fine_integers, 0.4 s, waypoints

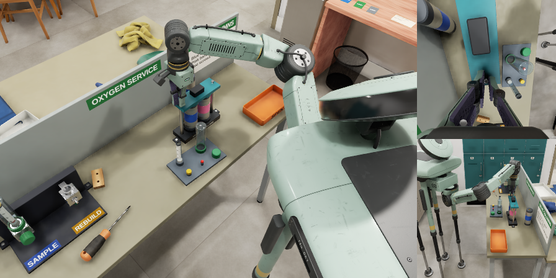R 616 299 191, 0 0 -100, -90 -43 0, 7. Base. Camera -168 407 961, 61 -16 -78, -23 -97 3
61576,29863,19118,-26520,16817,5,728,0,0,0

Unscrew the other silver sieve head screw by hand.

61743,29801,19226,-31260,3024,13,629,-6,11,-6
